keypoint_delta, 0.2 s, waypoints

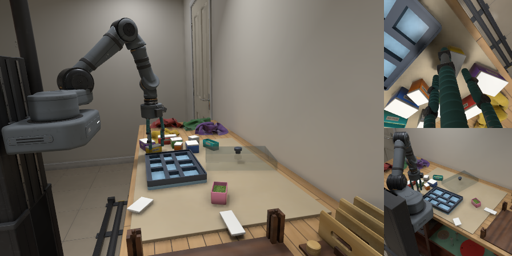R -194 331 1089, 1 100 0, -98 1 -17, 61. Base. Camera 396, -1 23 97, 100 3 0

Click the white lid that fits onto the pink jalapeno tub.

R501488497499500500499500500 B500500500
